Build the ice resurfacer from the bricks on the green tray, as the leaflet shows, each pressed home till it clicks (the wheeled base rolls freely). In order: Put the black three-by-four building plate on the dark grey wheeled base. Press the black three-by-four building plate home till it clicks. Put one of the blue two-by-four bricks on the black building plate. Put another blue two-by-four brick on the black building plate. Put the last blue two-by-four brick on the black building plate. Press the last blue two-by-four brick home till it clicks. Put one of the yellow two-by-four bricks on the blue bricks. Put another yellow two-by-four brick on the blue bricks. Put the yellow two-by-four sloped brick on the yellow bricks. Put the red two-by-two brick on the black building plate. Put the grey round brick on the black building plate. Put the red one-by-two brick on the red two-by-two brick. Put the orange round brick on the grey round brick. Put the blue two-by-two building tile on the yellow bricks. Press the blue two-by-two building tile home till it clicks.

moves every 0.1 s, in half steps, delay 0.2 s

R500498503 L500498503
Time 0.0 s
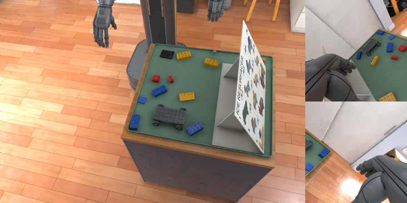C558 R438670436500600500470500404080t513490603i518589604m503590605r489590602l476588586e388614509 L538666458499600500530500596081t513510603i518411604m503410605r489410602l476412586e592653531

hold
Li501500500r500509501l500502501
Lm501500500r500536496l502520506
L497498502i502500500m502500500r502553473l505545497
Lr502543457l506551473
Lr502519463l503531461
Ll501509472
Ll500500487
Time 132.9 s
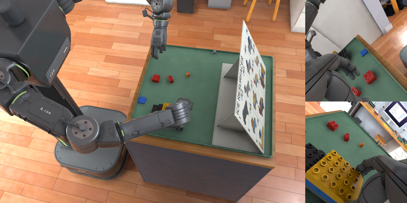C558 R503721375501600500527500596057t512505604i520575605m505575605r492536547l481535543e430663329 L481708446500600499523501597044t513489604i520433605m505432605r492466555l482467550e443644522

hold
R496524498
hold
R496524498500500503500
hold
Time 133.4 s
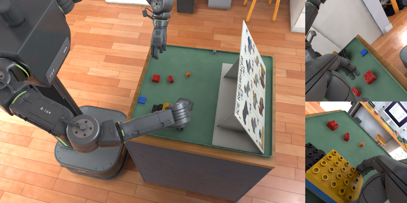C558 R503721375501600500527500596057t512504604i520574605m505574605r492536547l481535543e430663329 L481708446500600499523501597044t513489604i520433605m505432605r492466555l482467550e443645522

hold
hold
R496514498500500500500t501523498i499490500m500490499
R497506500t500501500i500500501m500499500e502494499
R497504500t500499500i500501500m500501500
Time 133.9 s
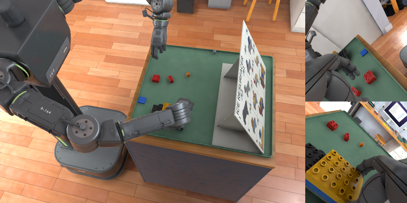C558 R503721375500600500527500596058t512504604i520574605m505574605r492536547l481535543e430663330 L481708446500600499523501597044t513489604i520433605m505432605r492466555l482467550e443645522

R497500500t500499500i500501500m500501500
Rt500499500i500502500m500502500
R494492499t500498500i500503500m500502500
R496492498t501492500i500507500m500508501r500500502l501498502
Rt501495500i500504500m500506501r500499503l500499502 L496498495
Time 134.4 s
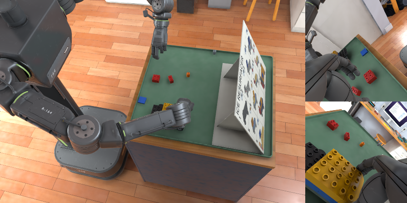C558 R503721375500600500527500596064t512501604i520578605m505577604r492536547l481535543e430662329 L481708446500600499523501597044t513489604i520433605m505432605r492466555l482467550e442644522

R499492498t500498500i500501500m500502500r500497504l500498504 L494496479
R497486500t500502500m500498500r500499505l500500503 L489494457
R497468500l500500502 L484506434e537492460
R494450499t500504500i500498500m500497500r500500504l501499503 L478524418e548494447
R487436500500498500500t500509500i500492500m500492500l501499503 L479550422
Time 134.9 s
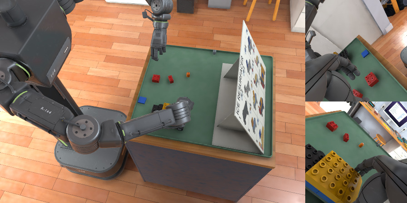C558 R503719375500600500527500596071t513497604i520581605m505581605r492534553l482534547e430661328 L480708441500600500523500597044t513489604i520433605m505432605r492466555l482467550e445644520

R480434503t500513500i500489500m500488500 L482572438500500500500
R478458505t500513500i500489500m500488500 L486580460
R481486505t500512500i500489500m500488500 L491576479500500500500
Rt500511500i500488500m500488500 L494560489
Rt500510500i500488500m500488500 L496544495
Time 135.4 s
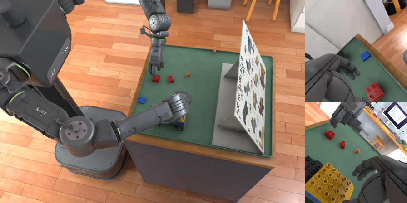C558 R500709375501600500526500596041t513513604i520567606m505566605r492533556l482533550e428656324 L477720430500600500524500597044t513489604i520433605m505432605r492466555l482467550e452647511

Rt500509500i500487500m500488500 L497528500
Rt500509500i500494500m500495500
Rt500503500i499494500m500495500 L497504500
Rt500503500
Rt500502499i499497499m500498499
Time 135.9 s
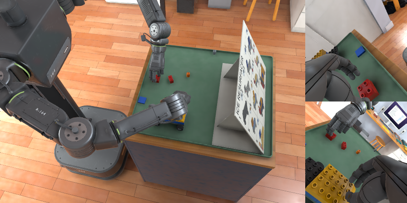C558 R500710376500600500526500596013t513526604i520552606m505552606r492533556l482533550e428656324 L477726429500600500524500597044t513489604i520433605m505432605r492466555l482467550e453650510

Rt501510497i499494498m500495498r500500498l500500499
Rt500501500i500499500m500499500r499500500l499500500 L497500500
Rt500505499i500498499m500497499r500500499l500500499 L499512498
Rt501509497i500496498m500495498r500500498l500500498 L500526500t500497500i500503500m500502500
Rt499498501i501503501m500502501r500500501l501500500 L500532500t500495500i500505500m500505500
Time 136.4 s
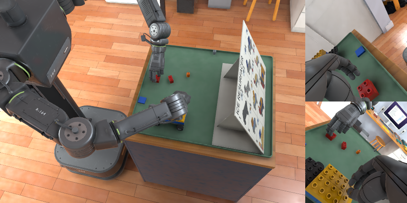C558 R500710376500600500526500596004t513531603i519547605m505548605r492533555l482533550e428656324 L477727429500600500524500597044t513489604i520433605m505432605r492466555l482467550e453651510

Rt499495502r500500501 L498532501t500495500e505512491
L497522500t500495500i500505500m500505500
Ri500501500l500500501 L497514500i500505500m500504500
Lt500496500i500505500m500504500
Li500502500m500504500
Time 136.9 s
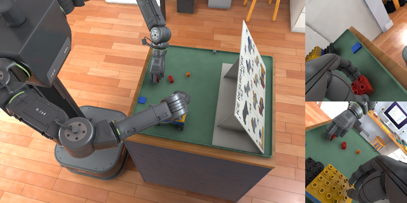C558 R500710376500600500526500596007t512530604i520550606m505549605r492533555l482533550e428656324 L477732429500600500524500597031t513483604i520440605m505439605r492466555l482467550e454653508

Lt500501500i500499500m500504500
Lt500496499i500503499m500501499
R497500500 Lt501489498i500507499m500504499r500500498l501500498
L498498501t502482496i499509498m500507498
L498494501i499509498m500508498r500500497l501500498
L497490500t501482495i499510497m500509497l501500498
L497482500r500500498
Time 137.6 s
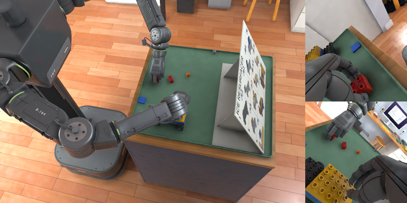C558 R500710375500600500526500596007t512529604i520549605m505550606r492533555l482533550e428656324 L477733429500600500524500597027t513481604i520441605m505441605r492466553l482467548e454653508

L497474500i499510498m500508497r500500498l500500498
L499466498r500500498l500500498
L499462498
L499464498t502482495r500500498l500500498
L497468500
